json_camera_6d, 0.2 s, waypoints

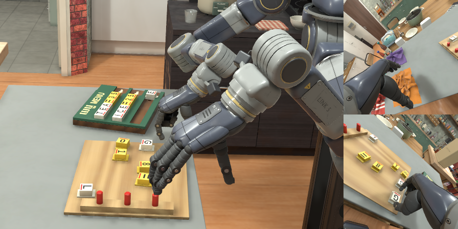R 1 55 1491, -6 91 41, -100 -4 -6, 21, tips 15 22 124, 15 72 125, 6 44 74, -10 40 66, -21 39 59. L 34 102 910, -5 91 42, 99 -1 15, 96, tips 15 12 123, 21 -106 124, 4 -106 125, -13 -107 122, -28 -104 102. Base. Camera 716, 5 -91 -41
{"right": {"position": [0.001, 0.055, 1.491], "rotation": [0.033, 0.416, -0.909, -0.997, -0.044, -0.056], "gripper": 0.021, "thumb": [0.015, 0.022, 0.124], "index": [0.015, 0.072, 0.125], "middle": [0.006, 0.044, 0.074], "ring": [-0.010, 0.040, 0.066], "little": [-0.021, 0.039, 0.059]}, "left": {"position": [0.034, 0.102, 0.910], "rotation": [-0.141, -0.418, 0.898, 0.989, -0.015, 0.148], "gripper": 0.096, "thumb": [0.015, 0.012, 0.123], "index": [0.021, -0.106, 0.124], "middle": [0.004, -0.106, 0.125], "ring": [-0.013, -0.107, 0.122], "little": [-0.028, -0.104, 0.102]}, "base": [0.000, 0.000, 0.000]}

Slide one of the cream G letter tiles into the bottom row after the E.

{"right": {"position": [0.001, 0.063, 1.496], "rotation": [0.033, 0.416, -0.909, -0.997, -0.043, -0.056], "gripper": 0.020, "thumb": [0.015, 0.022, 0.124], "index": [0.015, 0.072, 0.125], "middle": [0.006, 0.043, 0.075], "ring": [-0.010, 0.040, 0.066], "little": [-0.021, 0.039, 0.059]}, "left": {"position": [0.034, 0.102, 0.910], "rotation": [-0.141, -0.418, 0.898, 0.989, -0.015, 0.148], "gripper": 0.096, "thumb": [0.015, 0.012, 0.123], "index": [0.021, -0.106, 0.124], "middle": [0.004, -0.106, 0.125], "ring": [-0.013, -0.107, 0.122], "little": [-0.028, -0.104, 0.102]}, "base": [0.000, 0.000, 0.000]}
